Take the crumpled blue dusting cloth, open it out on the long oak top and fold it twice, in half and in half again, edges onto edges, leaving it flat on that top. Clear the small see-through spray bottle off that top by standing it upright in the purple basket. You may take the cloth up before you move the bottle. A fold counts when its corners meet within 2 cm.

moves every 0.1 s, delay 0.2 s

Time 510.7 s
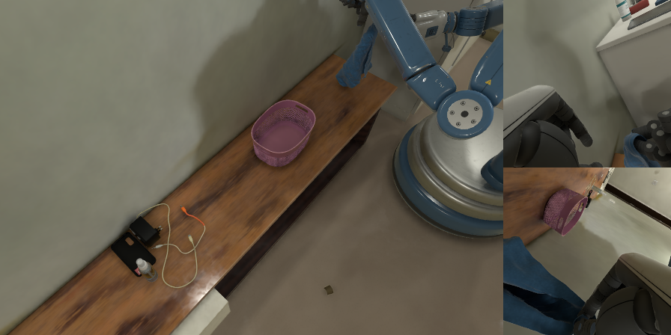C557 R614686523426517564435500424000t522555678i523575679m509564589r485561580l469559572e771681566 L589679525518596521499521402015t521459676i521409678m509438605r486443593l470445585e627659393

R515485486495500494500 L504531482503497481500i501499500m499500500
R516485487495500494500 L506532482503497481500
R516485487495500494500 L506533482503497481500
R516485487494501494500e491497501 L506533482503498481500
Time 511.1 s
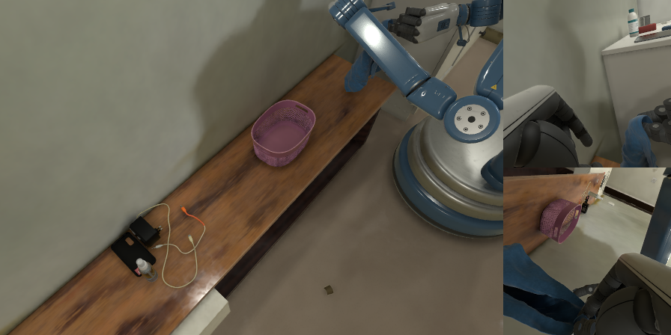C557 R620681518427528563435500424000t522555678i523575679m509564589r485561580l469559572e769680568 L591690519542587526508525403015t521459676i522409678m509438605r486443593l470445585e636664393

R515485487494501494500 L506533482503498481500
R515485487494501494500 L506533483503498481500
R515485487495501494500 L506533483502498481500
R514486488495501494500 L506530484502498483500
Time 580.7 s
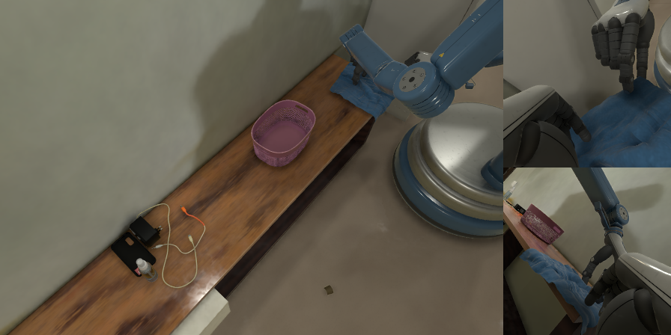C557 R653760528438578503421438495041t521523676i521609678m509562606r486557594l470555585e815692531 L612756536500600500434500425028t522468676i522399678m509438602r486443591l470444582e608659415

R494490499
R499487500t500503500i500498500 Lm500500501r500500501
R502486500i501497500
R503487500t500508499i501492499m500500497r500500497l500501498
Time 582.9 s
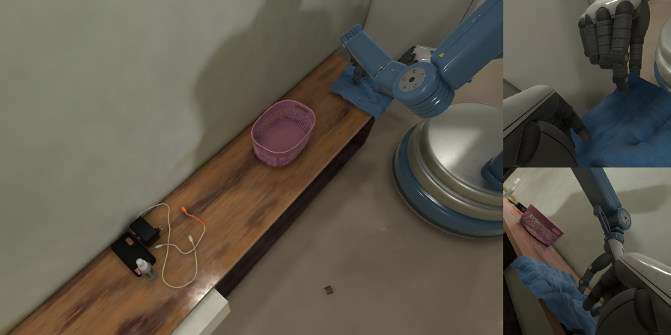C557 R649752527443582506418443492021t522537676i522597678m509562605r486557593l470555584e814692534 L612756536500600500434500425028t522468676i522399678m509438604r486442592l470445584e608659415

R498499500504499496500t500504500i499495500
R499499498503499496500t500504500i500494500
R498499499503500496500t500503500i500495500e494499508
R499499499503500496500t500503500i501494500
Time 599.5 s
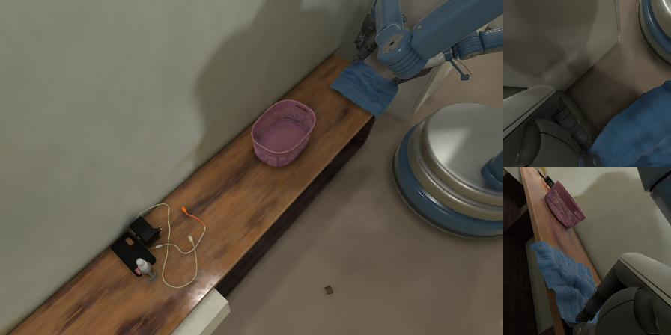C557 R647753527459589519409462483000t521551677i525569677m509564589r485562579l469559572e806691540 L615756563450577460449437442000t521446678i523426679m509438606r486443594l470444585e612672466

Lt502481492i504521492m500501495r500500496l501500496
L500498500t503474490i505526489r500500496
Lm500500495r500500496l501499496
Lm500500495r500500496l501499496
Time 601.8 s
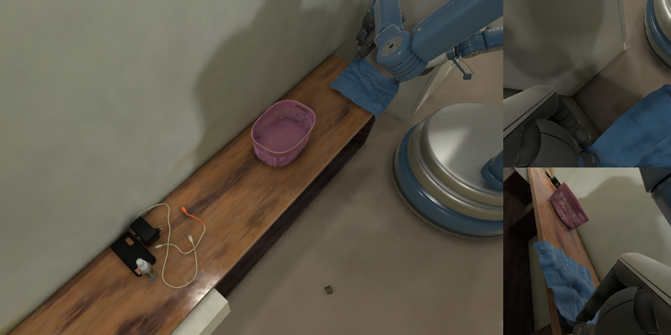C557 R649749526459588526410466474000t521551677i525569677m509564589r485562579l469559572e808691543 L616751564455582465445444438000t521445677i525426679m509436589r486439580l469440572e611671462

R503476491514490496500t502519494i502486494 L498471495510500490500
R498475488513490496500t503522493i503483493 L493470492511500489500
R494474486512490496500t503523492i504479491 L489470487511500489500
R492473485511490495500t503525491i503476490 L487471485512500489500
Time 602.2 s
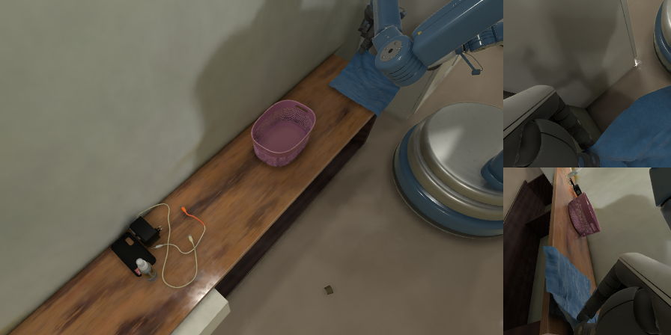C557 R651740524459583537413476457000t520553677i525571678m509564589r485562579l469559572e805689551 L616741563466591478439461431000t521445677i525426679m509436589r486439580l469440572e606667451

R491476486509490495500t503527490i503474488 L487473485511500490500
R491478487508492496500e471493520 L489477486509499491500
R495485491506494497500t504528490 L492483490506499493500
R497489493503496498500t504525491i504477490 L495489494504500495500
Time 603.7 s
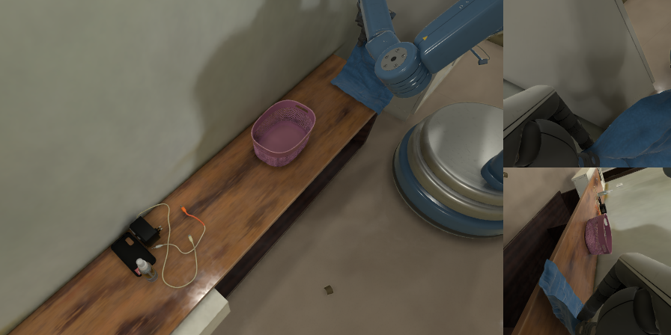C557 R646728517458579544420491440000t519554677i524572678m509564589r485562579l469559572e791685561 L611728557483599496434486426000t520445677i525426679m509436589r486439580l469440572e599657432

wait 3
R499500497500499499500 L498499497502500499500
R496501493501499498500 L495500493504500497500
R491503488502498496500 L490503488506499495500
R488505483502497495500 L487505484509499493500e504494473
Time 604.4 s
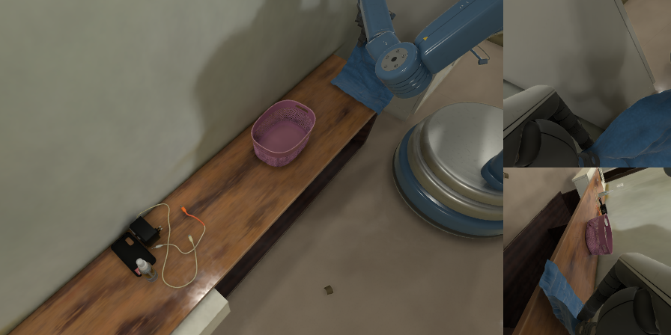C557 R645729515459580545421493440000t519554677i524572678m509564589r485562579l469559572e789685561 L609728556486599499434490426000t520445677i525426679m509436589r486439580l469440572e599656429

R485507479502496494500t504514496i503485495 L483507480511499491500e507493468
R484510476502496493500t504513496i503487495 L482509478512500489500
R483511476502497494500t504516495i503484494 L481512478512500489500
R484514478502497494500t504519494i502483493 L482515479511499490500
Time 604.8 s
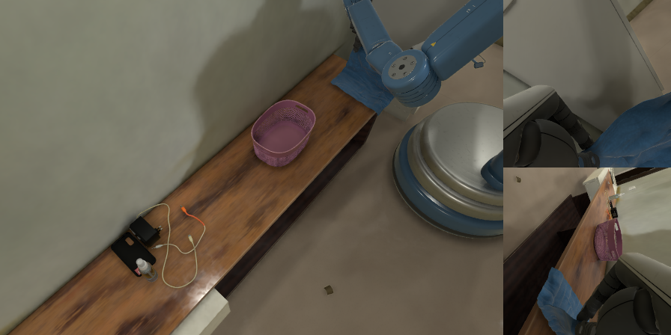C557 R640732508464581545423501436000t519553677i525570677m509564589r485562579l469559572e778685558 L604731550497599512434507425000t520445677i525426679m509436589r486439580l469440572e601653417

R485516479502497495500t504522492i502481492 L484518480510499491500
R486516481501498496500t503525491i502479491 L485519481510500492500
R488516483501499497500t505527490i504477489 L487518483509500493500
R490514486500499497500t505528490i504476489e486502481 L490515486507500494500
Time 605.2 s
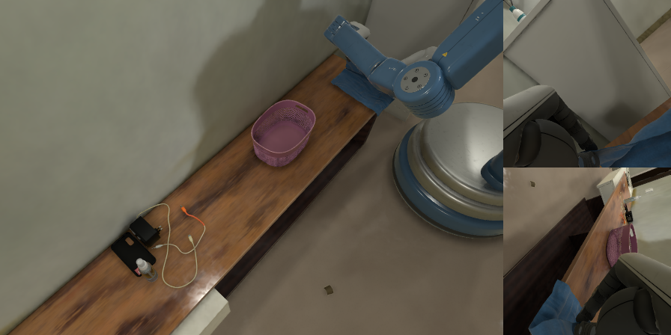C557 R634739500468582547426509434000t519552677i524569677m509564589r485562579l469559572e766686551 L598738543510596527437527428000t520444677i525426679m509436589r486439580l469440572e608656410

R492509489500499498500e492504480 L494511490505500496500
R495506493500499499500e498505482 L496507494503500497500
R499502496e500503489 L499503497
Rt504524492i503476490
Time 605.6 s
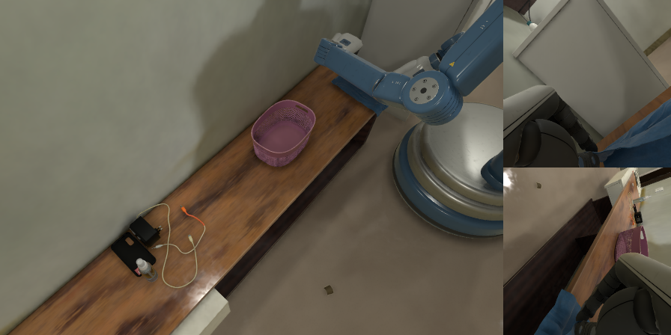C557 R630744495471583547427513433000t520554677i526571678m509564589r485562579l469559572e762687544 L595743538517592536439538430000t520444677i525426679m509436589r486439580l469440572e614661410

Rt503518494i501483493m500500499
Rt503513496i501488495
R500499500
hold
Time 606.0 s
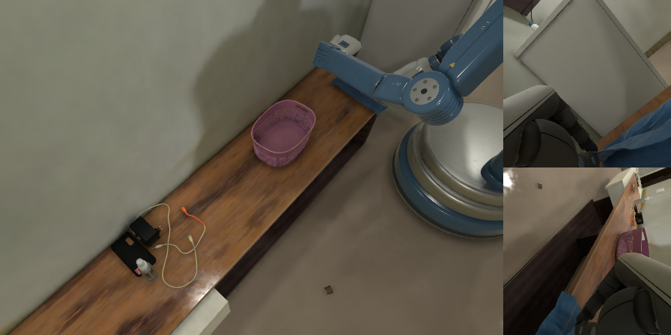C557 R630744495471583547427512433000t518554677i524571678m509564588r485562579l469559572e763687543 L595743538517592535439538430000t520444677i525426679m509436589r486439580l469440572e614661410

hold
R500499500
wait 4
Re496498504
Re492495510
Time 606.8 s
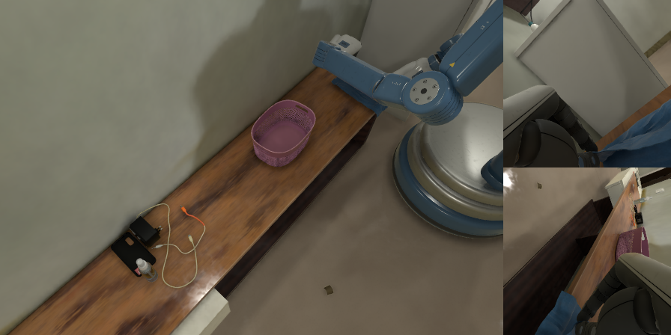C557 R630744495470583547427512433000t518554677i524571678m509564588r485562579l469559572e763687543 L595743538517592535439538430000t520444677i525426679m509436589r486439580l469440572e614661410

R500498500e489492515
Re487491517
R500499500e487491516 L500499500
R499503498m500500501e490494508 L498502498502500499500
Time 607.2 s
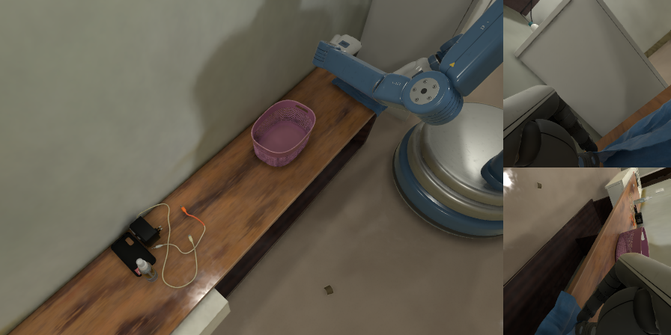C557 R630744495470583547427512433000t518554677i524571678m509564588r485562579l469559572e760685548 L595743538517592535439538430000t520444677i525426679m509436589r486439580l469440572e614661410

R497507495499500499500 L494506496503500497500
R494511492 L491512492505500496500
R493514490499500499500 L488515491506500495500
R494514490t504514496i502485495 L490514491506501495500
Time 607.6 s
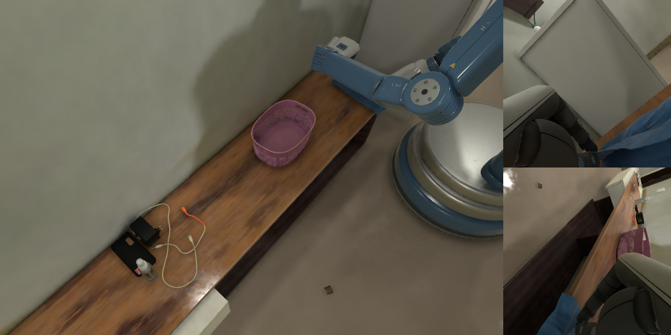C557 R628748493471584547427513433000t518554677i524572678m509564589r485562579l469559572e756683549 L592746536520589540441544432000t520444677i525426679m509436589r486439580l469440572e616663412

R495510492t505517495i503483494 L492509495504500496500
Rt505519494i504480493 L496504498
Rt505518494i503483493m500500499 L499501499500500500500
R502499499499500500500t503514496i500488496
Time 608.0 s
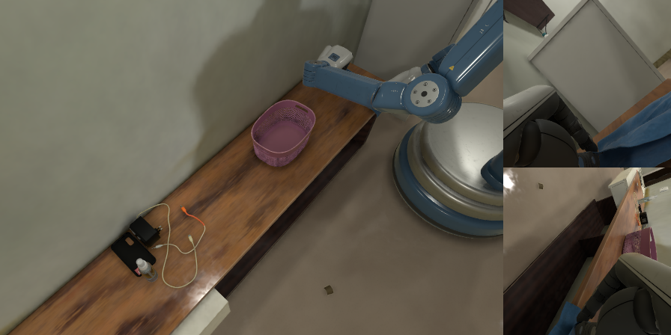C557 R626751490472584546427513433000t519553677i526570678m509564589r485562579l469559572e754684545 L589750535525586545443550435000t520444677i525426679m509436589r486439580l469440572e618667416

hold
hold
hold
hold
R500500500e495497504 L500500499
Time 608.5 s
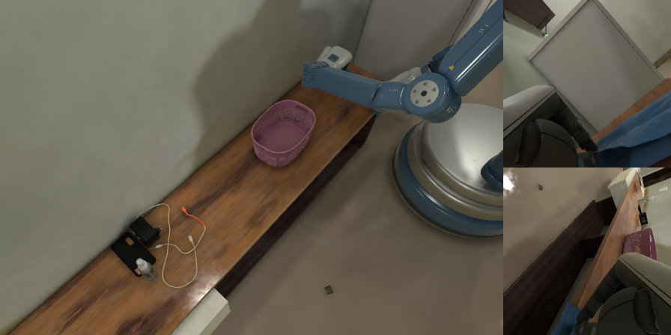C557 R626751490472584546427512433000t517554677i524571678m509564588r485562579l469559572e754684545 L589750535525586544443550435000t520444677i525426679m509436589r486439580l469440572e618667416

R499502500e492496507 L499502499501500500500
R499505500e493497504 L498505498501500499500
R499506500500500501500e496499500 L497506498502500498500
R499505500e496497501 L497505498
R500504500e493496504 L498504498
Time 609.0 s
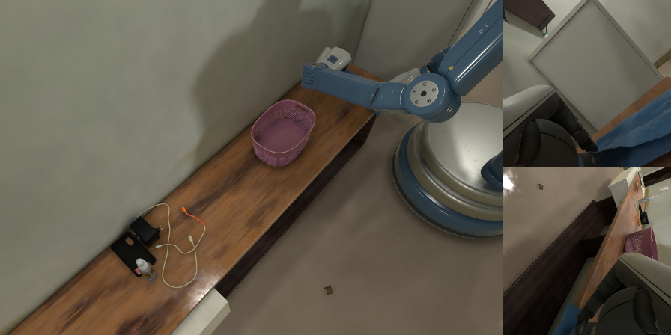C557 R626753490472584546427513433000t517554677i524571678m509564588r485562579l469559572e752683546 L589752534526585545443551435000t520444677i525426679m509436589r486439580l469440572e618668418

L499502499500500500500
Rm500500501
hold
hold
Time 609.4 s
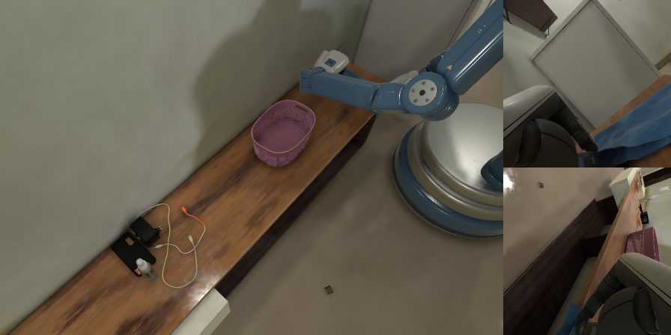C557 R626755490471584546427512433000t517554677i524571678m509564588r485562579l469559572e751682548 L588754534527584546444553436000t520444677i525426679m509436589r486439580l469440572e618669419

R500499499 L501498500
Rt505511497i502490497m500499501r500499501l501500501 Lt504477491i503525489m500500502r500500501l501501501
Rt504502498i500501499m500498507r501497504l502497503 Lt502491496i499506497m500502507r500503504l502503503
Rt504492500i498514501m500499508r500498508l502496508 L500498499t502507499i498491499m500499510r500501507l501502506
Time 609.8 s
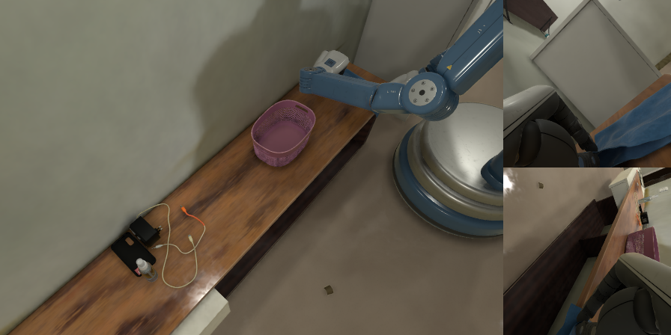C557 R625755490471584546427512433000t517554677i524571678m509564589r485562579l469559572e751682548 L588753534527584546444553436000t520444677i525426679m509436589r486439580l469440572e618669419

Rt504489500i497520502m500498512r500498508l501497511 Lt502513500i497483500m500501513r500502508l501502507
Rt502489501i497520501m500498507 Lt502515501i497480501m500503507l500501505
Rt500494500i499509499m500498506r500500503 Lt500510501i498490500m499502505r500500503
Rm499500503r500500503l500500502 Lt500503500i500499499m499500503r500500503l500500502
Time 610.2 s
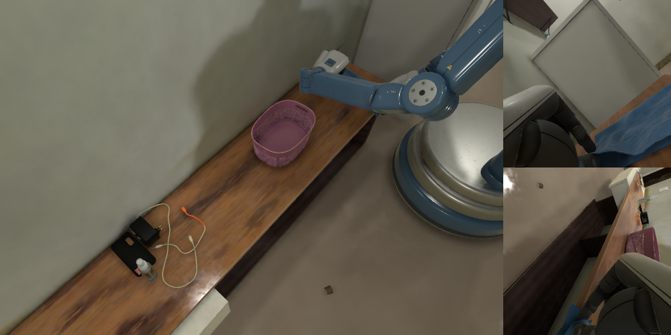C557 R625755490471584546427512433007t521546676i522586679m509562600r486559588l470555581e751682548 L588753534527584546444553436006t522452676i522414678m509437601r486441588l470443579e618669419

Ri500499500r500500503 Ll500500502
Rm500501502r500500503 Lr500500503l501500502
R500498499i500499500m500501501r500499502 L500498499r500501502l501500502
R500497498r500499502l501500500 L499497499t500500501r500501502l501500502
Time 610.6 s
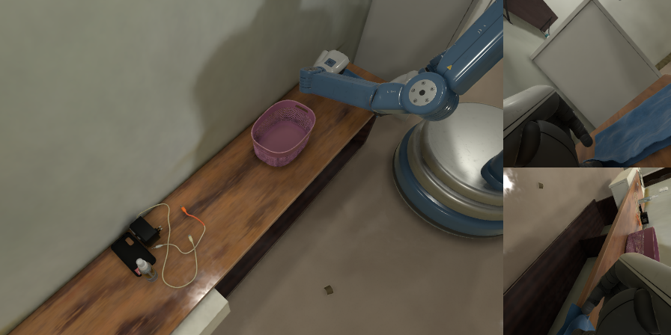C557 R625755490471584546427512433013t521542676i522591678m509561605r486558591l469555584e751682548 L588753534527584546444553436013t521457676i522409678m509438605r486442591l469444582e618669419

R499497498e491495504 L499497498
R499497498t500501500e490494506 L499497498
R499497499 L499497498r500500501
R499497497 L498496497
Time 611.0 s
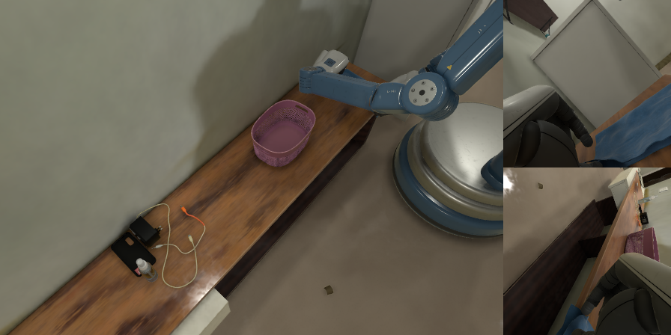C557 R625754489471584546427512433012t521542676i522590678m509562605r486558593l470555584e749681549 L587753533527584546444553436013t521458677i522409678m509438605r486443593l470444584e618669419

R498497496499500502500 L496495495499500501500
R497496493497500504500 L493495493498500502500
R497496491495500507500e512507493 L491495490497500503500
R498495488494500509500e522513484 L491493488495500505500
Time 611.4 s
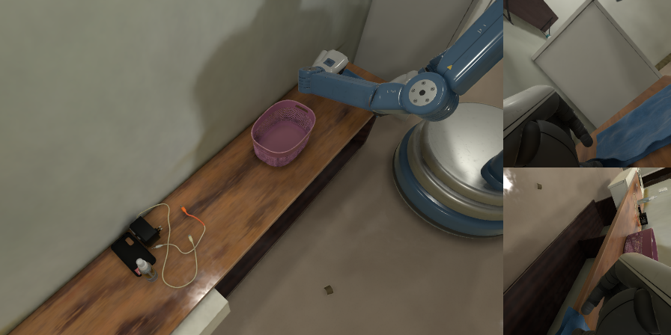C557 R624753488470584544427509432012t521543676i522590678m509562605r486558593l470555584e749681548 L585752531526585545443551435013t521457677i522409678m509438605r486443594l470444584e617667417

R503494486493501510500e532518475 L492490487493500506500
R509491485493503510500e539521469 L494485487490501507500e483476481
R515489486494504509500e545521464 L499482488488501508500e480471478
R518488488495505509500e544518465 L502480490488501509500
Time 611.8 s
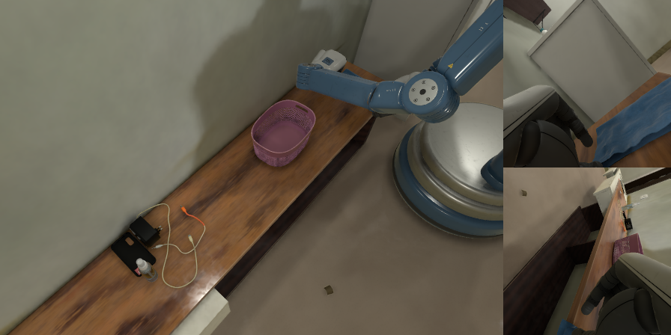C557 R623751483461584538426496433012t521543676i522590678m509562605r486558593l470555584e761687540 L581750527520590539441543432013t521457677i522409678m509438605r486443594l470444584e613661411

R518488489495505508500e538512472 L505482491489501509500
R516491492497504506500 L504485493491500507500i500501500
R511493494498503504500 L504489496493500505500
R507496496 L503493498
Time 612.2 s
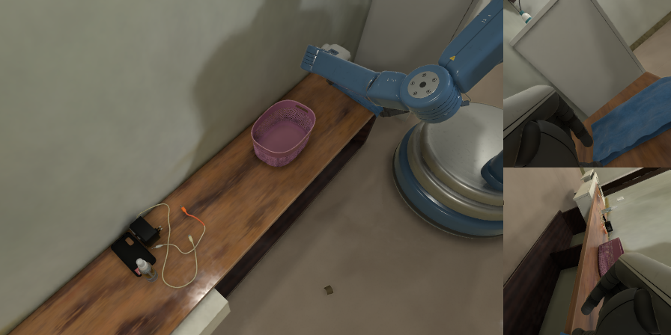C557 R630746478454583533423482439012t521543676i522590678m509562605r486558593l470555584e776692530 L581742522508597521436521427013t521457677i522409678m509438605r486443594l470444584e605648403

R503497498500501501500m499500500 Lm499500500
L501498499500500500500i501500500
hold
hold
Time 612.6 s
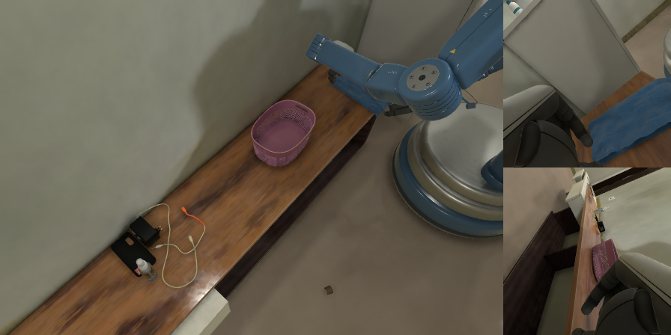C557 R631745477454582533422480441012t521543676i522590678m508562605r486558593l470555584e779693528 L582741521506598518435517426013t521457677i522410678m508438605r486443594l470444584e604646402

R503499503499501501500i501500500 L501499499500498500500t500502499i500498500m499500500
R506499506498502501500m499500500 L503498498499496499500t500505499i500495500
R511499512496503502500 L505498497499492499500t500508500i500491500
R514499518495504503500 L506498497498488499500t500510500i500489500
